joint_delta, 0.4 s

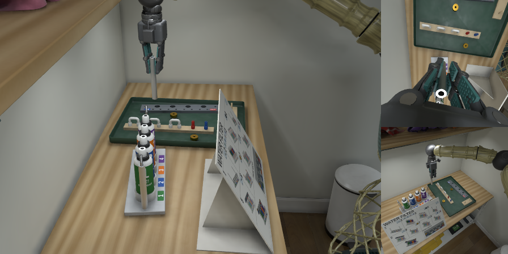R joints 122 27 54 71 -56 -83 138, 904 -196 1108, -1 0 -100, -96 26 0, 17. Torso joints 596. Base. Camera 814 1047 1557, -2 -88 -48, -100 2 0

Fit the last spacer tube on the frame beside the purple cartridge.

R485458503441511491530483 B500500500
